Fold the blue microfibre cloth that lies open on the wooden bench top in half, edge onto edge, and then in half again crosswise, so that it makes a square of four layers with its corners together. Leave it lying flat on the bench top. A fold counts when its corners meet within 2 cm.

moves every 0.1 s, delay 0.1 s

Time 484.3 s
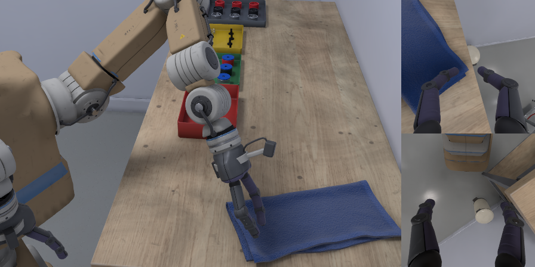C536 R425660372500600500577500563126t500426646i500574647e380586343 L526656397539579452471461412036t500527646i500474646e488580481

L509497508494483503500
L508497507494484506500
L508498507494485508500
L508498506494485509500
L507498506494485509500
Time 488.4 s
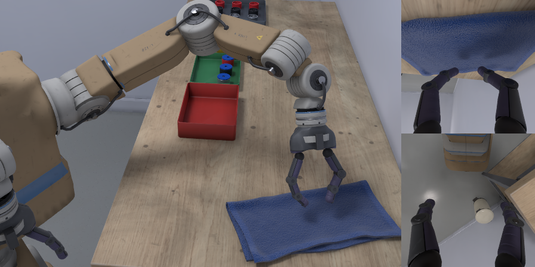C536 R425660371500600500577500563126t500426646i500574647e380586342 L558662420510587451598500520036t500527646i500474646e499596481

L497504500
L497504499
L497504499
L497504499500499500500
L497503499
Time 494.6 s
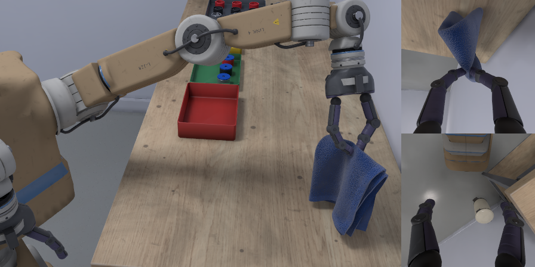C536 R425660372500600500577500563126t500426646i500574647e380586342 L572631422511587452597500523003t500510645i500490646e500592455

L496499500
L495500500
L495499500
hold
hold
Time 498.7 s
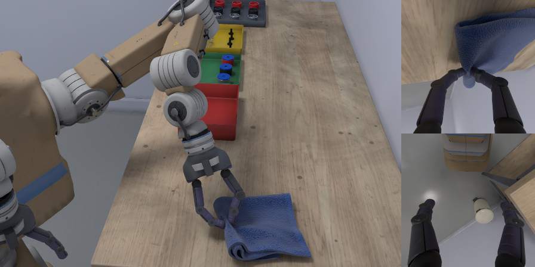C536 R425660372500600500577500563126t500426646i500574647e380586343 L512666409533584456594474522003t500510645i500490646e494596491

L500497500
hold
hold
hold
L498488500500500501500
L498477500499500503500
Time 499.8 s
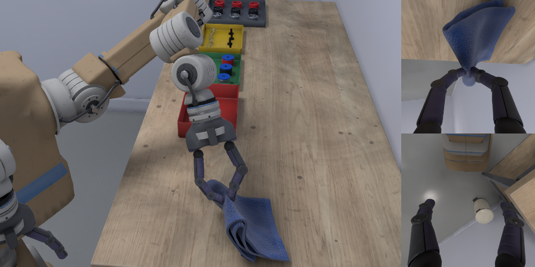C536 R425660372500600500577500563126t500426646i500574647e380586343 L511648408523586454596485522003t500510645i500490646e490592494

L493460499499500508500
L493467498499500508500
L494477498499500507500
L496487499499500504500
hold
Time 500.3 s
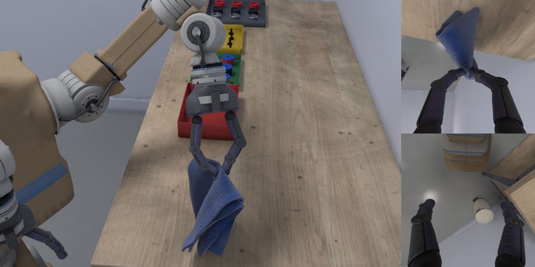C536 R425660371500600500577500563126t500426646i500574647e380586343 L508631407512587452598499522003t500510645i500490646e486584493

hold
hold
hold
hold
L498499501
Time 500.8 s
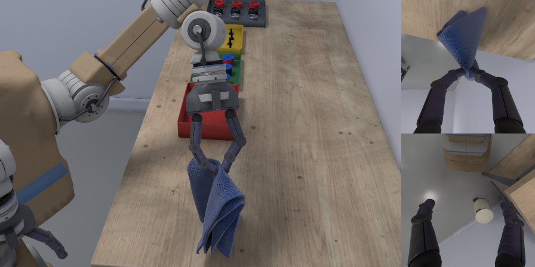C536 R425660372500600500577500563126t500426646i500574647e380586343 L508631407511587452598500522003t500510645i500490646e486584493

hold
hold
L499499500
hold
hold
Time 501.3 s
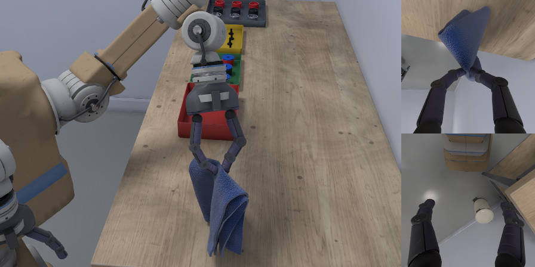C536 R425660371500600500577500563126t500426646i500574647e380586343 L508631407511587452598500522003t500510645i500490646e486584493

L498498500
hold
hold
hold
hold
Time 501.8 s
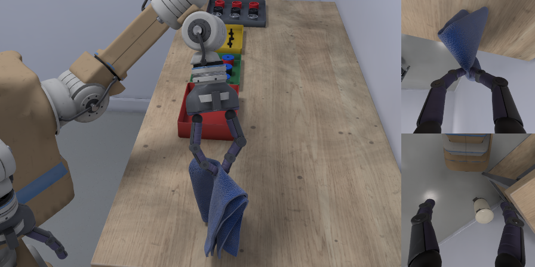C536 R425660371500600500577500563126t500426646i500574647e380586343 L508631407511587452598500522003t500510645i500490646e486584493

hold
hold
hold
hold
L507500502
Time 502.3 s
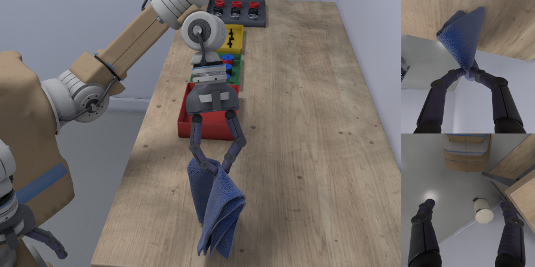C536 R425660371500600500577500563126t500426646i500574647e380586343 L508631407511587452598500522003t500510645i500490646e486584493

L517503504499500501500
L525506506499499502500
L530507507
L532507508500500502500
L533508508499500503500
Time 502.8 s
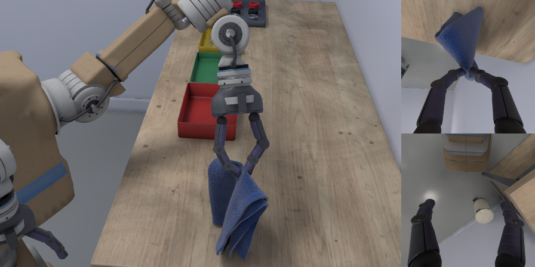C536 R425660372500600500577500563126t500426646i500574647e380586343 L520634410509587451597502522003t500510645i500490646e488586492

L533509508499499503500
L533511508499499503500
L531512508499500504500
L531514507499500504500
L529516507499499504500
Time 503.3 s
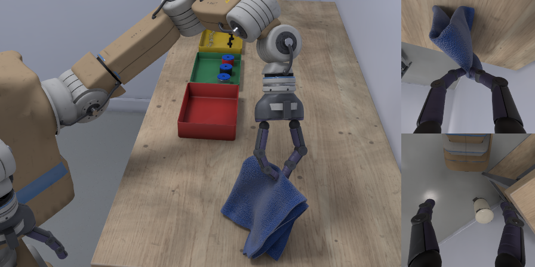C536 R425660372500600500577500563126t500426646i500574647e380586342 L538641414502586449597511522003t500510645i500490646e492588486

L528518507499499504500
L528520507499500504500
L526521506499500504500
L525522506499499503500
L524523506499499503500
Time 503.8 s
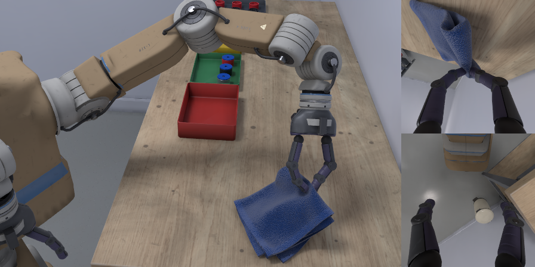C536 R425660371500600500577500563126t500426646i500574647e380586342 L554652418495585448596519522003t500509645i500490646e498592473

L524524506499499504500
L522523505498499503500
L517519505499500502500
L512513505499500501500
L504506502
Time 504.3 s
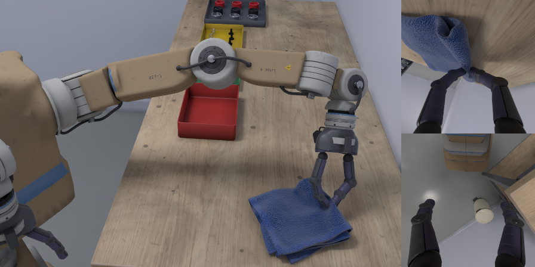C536 R425660372500600500577500563126t500426646i500574647e380586342 L566665421489584447594526521003t500509645i500490646e506607460

L499501501
L497498500500499500500
hold
L497498500
hold
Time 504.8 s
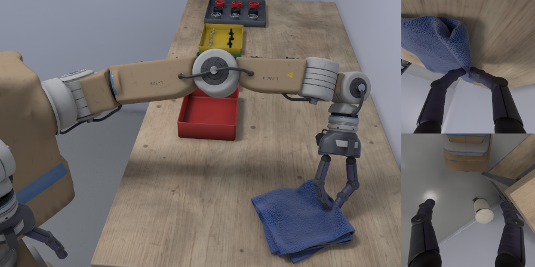C536 R425660371500600500577500563126t500426646i500574647e380586342 L567666421489584446594526522003t500509645i500490646e507611458

L496496501
L492487500499503499500e498491506
L488476500499507497500e496481509
L483465499499511496500e493476506
L479460498500514495500
L477458498500516495500
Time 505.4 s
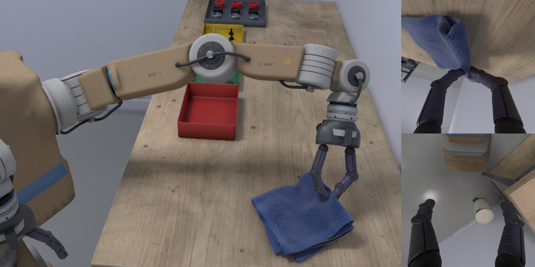C536 R425660372500600500577500563126t500426646i500574647e380586342 L564658421487583446597523513003t500509645i500490646e505603461

L477458498499517494500
L478462498499518494500
L478464499499519494500
L482470499499519494500
L486475499499519494500
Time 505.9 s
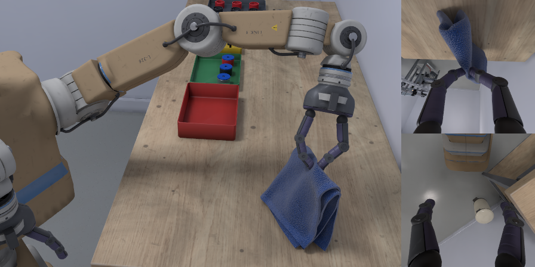C536 R425660372500600500577500563126t500426646i500574647e380586342 L553637419480585451598512481003t500509645i500490646e498589462

L488480499499518494500
L489484499499517495500
L492488499499514496500
L495492500499511497500
L496496500499506498500
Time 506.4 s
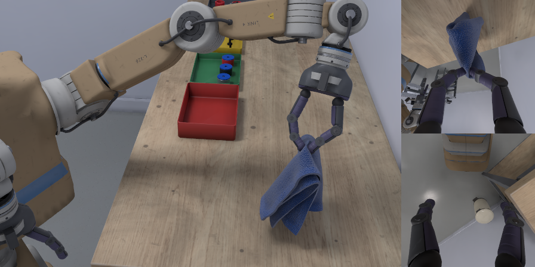C536 R425660372500600500577500563126t500426646i500574647e380586342 L549627419475587457588502452003t500509645i500490646e497588459

hold
hold
hold
hold
hold
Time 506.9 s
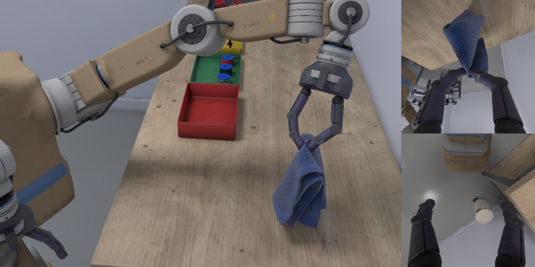C536 R425660372500600500577500563126t500426646i500574647e380586342 L548627419474587457585500447003t500509645i500490646e498588458

L496499501
hold
hold
hold
hold
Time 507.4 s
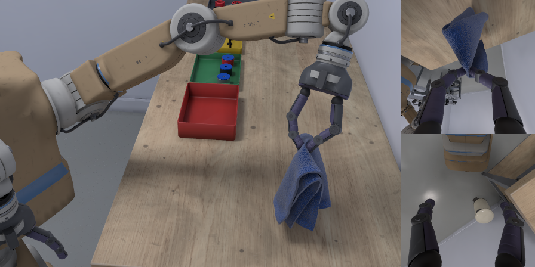C536 R425660372500600500577500563126t500426646i500574647e380586342 L548627419474587457585500447003t500509645i500490646e498588458

hold
hold
hold
hold
hold
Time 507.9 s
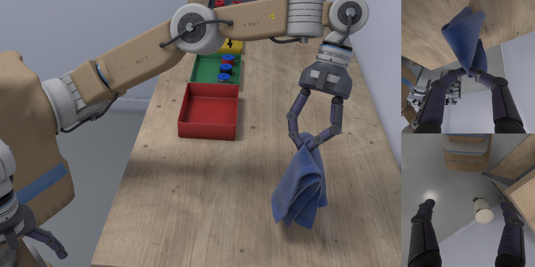C536 R425660371500600500577500563126t500426646i500574647e380586342 L548627419474587457585500447003t500509645i500490646e498588458

hold
hold
hold
hold
hold
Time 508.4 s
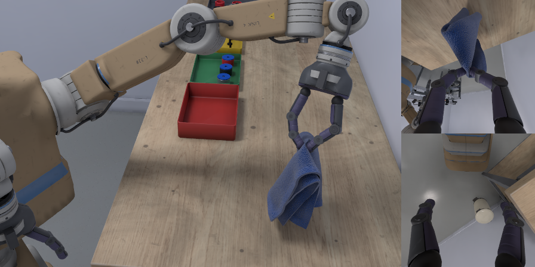C536 R425660371500600500577500563126t500426646i500574647e380586342 L548627419474587457585500447003t500509645i500490646e498588458

hold
hold
hold
hold
hold
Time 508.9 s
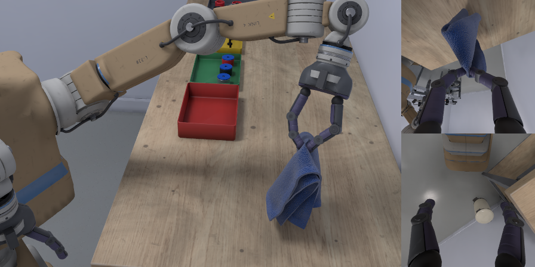C536 R425660371500600500577500563126t500426646i500574647e380586342 L548627419474587457585500447003t500509645i500490646e498588458

hold
hold
hold
hold
hold
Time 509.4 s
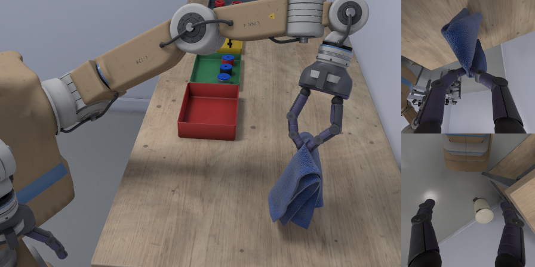C536 R425660371500600500577500563126t500426646i500574647e380586342 L548627419474587457585500447003t500509645i500490646e498588458

hold
hold
hold
hold
hold
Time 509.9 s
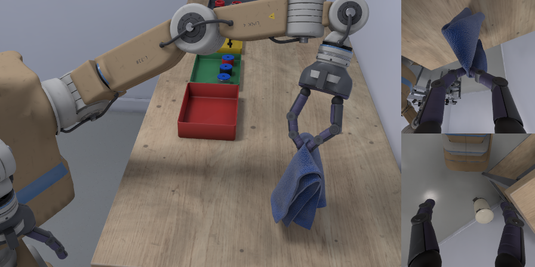C536 R425660371500600500577500563126t500426646i500574647e380586342 L548627419474587457585500447003t500509645i500490646e498588458

hold
hold
hold
hold
hold
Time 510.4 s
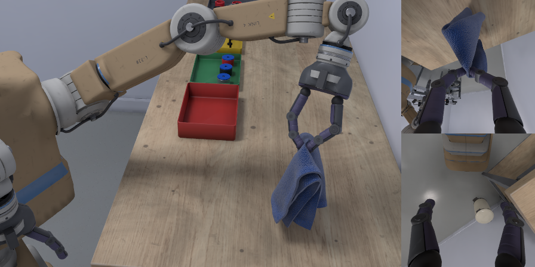C536 R425660371500600500577500563126t500426646i500574647e380586342 L548627419474587457585500447003t500509645i500490646e498588458

hold
hold
hold
hold
hold
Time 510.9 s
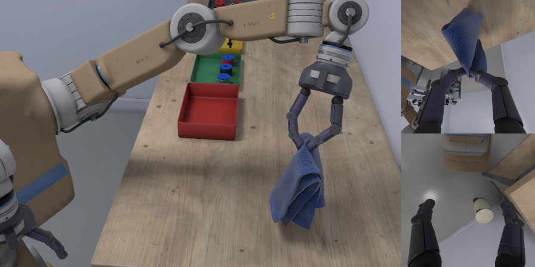C536 R425660371500600500577500563126t500426646i500574647e380586342 L548627419474587457585500447003t500509645i500490646e498588458

hold
hold
hold
hold
hold
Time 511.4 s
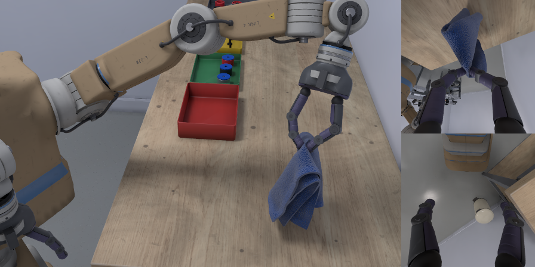C536 R425660371500600500577500563126t500426646i500574647e380586342 L548627419474587457585500447003t500509645i500490646e498588458

hold
hold
hold
hold
hold
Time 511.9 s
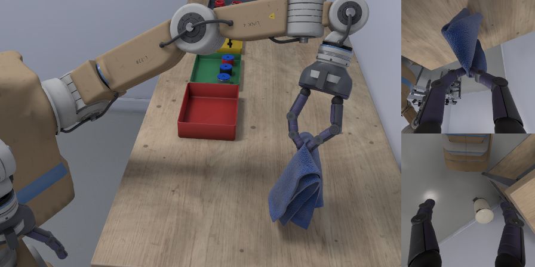C536 R425660371500600500577500563126t500426646i500574647e380586342 L548627419474587457585500447003t500509645i500490646e498588458

L495499501498503496500
L493499502495504492500
L488499505493505489500
L485501508493506487500
L481507510493506487500
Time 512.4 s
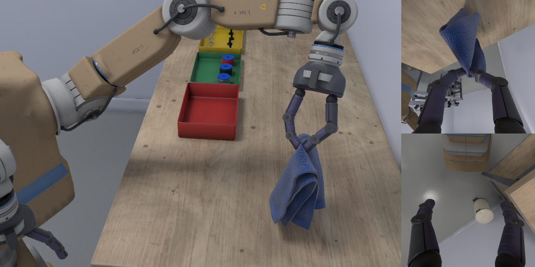C536 R425660371500600500577500563126t500426646i500574647e380586342 L546627420480586453582489444003t500509645i500490646e492581467

L477514511494505489500
L474518512496504491500
L472519513497504492500
L471517514498503495500e482498528
L470514515e484502527
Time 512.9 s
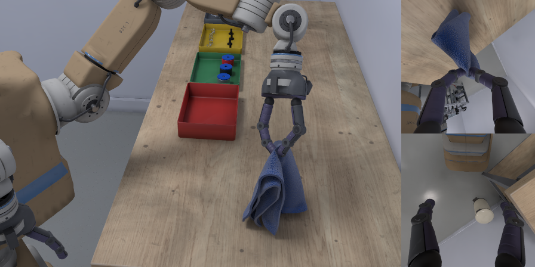C536 R425660372500600500577500563126t500426646i500574647e380586342 L535635425492584446572467439002t500509645i500490646e478573486

L470511515e486504525
L470511515e487508526
L470512515e489512527
L471514515e489512525
L472516514e490514524
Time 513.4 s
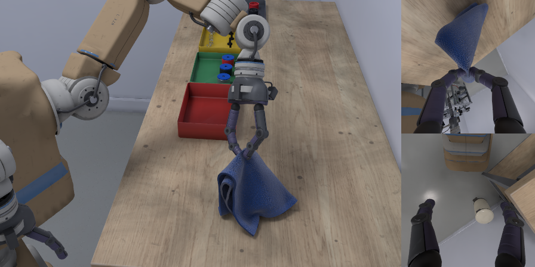C536 R425660372500600500577500563126t500426646i500574647e380586342 L520643433494583445571465439002t500509645i500491646e469576502

L473517513e490514522
L473518513
L474518513501501501500e490512516
L475518513502501502500e493514515
L475520513503501502500
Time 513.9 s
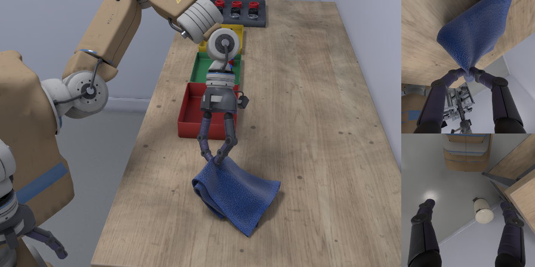C536 R425660372500600500577500563126t500426646i500574647e380586342 L506653440493583445571466439002t500509645i500491646e462583514

L475520512503502503500
L476520511503502503500
L480517510503502503500
L486511507
L492505504501501501500
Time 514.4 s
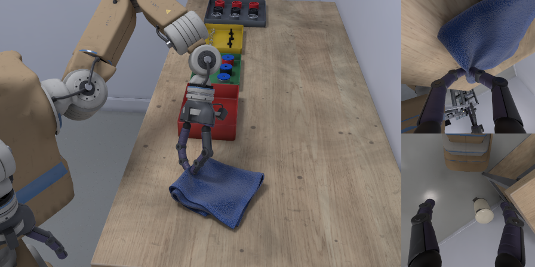C536 R425660371500600500577500563126t500426646i500574647e380586342 L494665446487585450571472436002t500509645i500490646e458587518

hold
hold
hold
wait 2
L500498500
hold
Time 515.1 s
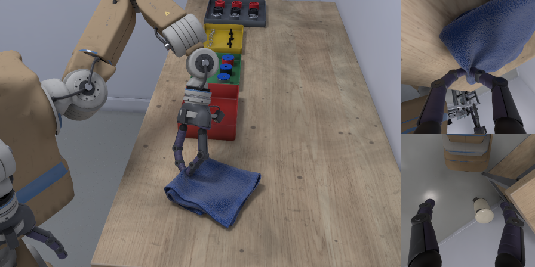C536 R425660372500600500577500563126t500426646i500574647e380586342 L492666447486586450571474435002t500509645i500490646e458587518

hold
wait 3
L499497500
L499496500500500500500t500476485i500537475
L499496500t500492495i500516491
L498496500t500509500i500494499
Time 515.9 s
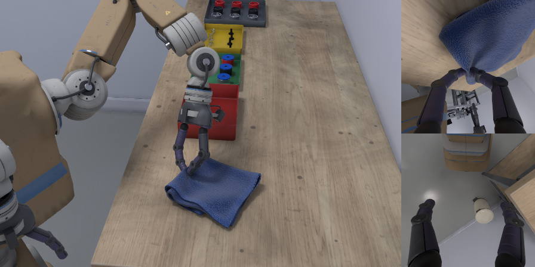C536 R425660372500600500577500563126t500426646i500574647e380586342 L493665447486586450571474435003t500510645i500490646e458587518

L498496500t500513501i500487501
L498494501t500513501i500486501e502504502
L497485502502503498500t500507501e500504503
L495477502504506496500t500501500i500497500e498501501
L496476500506509494500e502496496
